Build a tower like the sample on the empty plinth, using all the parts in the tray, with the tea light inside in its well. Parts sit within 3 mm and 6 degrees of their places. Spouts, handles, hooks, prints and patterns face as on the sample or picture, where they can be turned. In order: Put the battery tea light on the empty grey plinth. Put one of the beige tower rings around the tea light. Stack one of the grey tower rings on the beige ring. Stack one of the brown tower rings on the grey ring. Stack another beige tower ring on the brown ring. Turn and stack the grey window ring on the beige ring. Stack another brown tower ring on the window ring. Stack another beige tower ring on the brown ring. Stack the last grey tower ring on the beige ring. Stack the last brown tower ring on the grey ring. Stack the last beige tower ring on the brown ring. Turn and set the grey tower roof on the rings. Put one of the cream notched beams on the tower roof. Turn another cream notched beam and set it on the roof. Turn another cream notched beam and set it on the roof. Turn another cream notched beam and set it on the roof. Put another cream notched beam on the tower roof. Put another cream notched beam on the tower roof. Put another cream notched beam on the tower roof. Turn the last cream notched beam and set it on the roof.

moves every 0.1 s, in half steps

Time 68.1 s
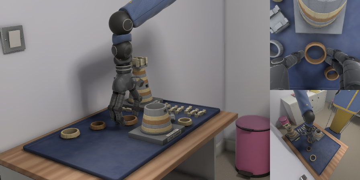C515 R485614573500600500436500423067t500455677i515544678m485544678e572477615

R521432478500506500500
R526422473500506500500e523456509
R532420470500508500500e525452508
R536424462500508498500e522462507
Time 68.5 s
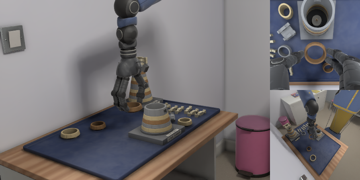C515 R490600568499600501433500426067t500455677i515544678m485544678e577467618

R543436458500508498500e522470507
R546450454500510498500e517474504
R552468450500508498500e516486506
R554484450500506498500e512496505
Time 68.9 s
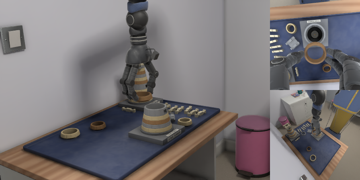C515 R500587559499600501428500430067t500455677i515544678m485544678e582461619

R548498453500506498500e508504506
R539504459e506510507
R526506471500502498500e501512504
R518506481500502498500e503510505
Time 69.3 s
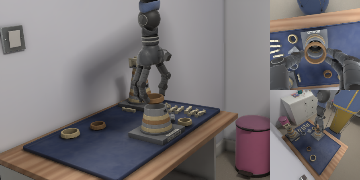C515 R510587551500600501426500433067t500455677i515544678m485544678e582461620

R510502489e503506503
Re503504503
hold
hold
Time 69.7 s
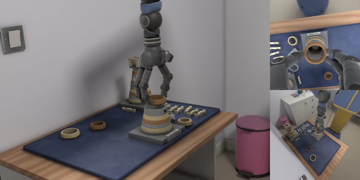C515 R512588549500600500425500434067t500455677i515544678m485544678e582462620

hold
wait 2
R499508496
R499516496
R500516498
